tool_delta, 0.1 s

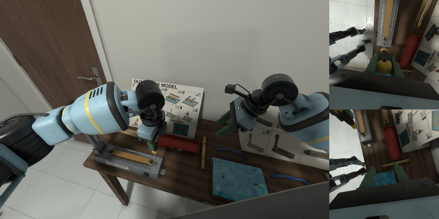R 205 372 326, -44 89 14, 30 0 95, 50. L -38 414 289, 1 100 0, 36 0 93, 33. Base. Head -10 41. Camera 642, 0 66 76, 100 0 0

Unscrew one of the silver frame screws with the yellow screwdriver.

R500500500 L500500495500500509467 B500500500 E500500
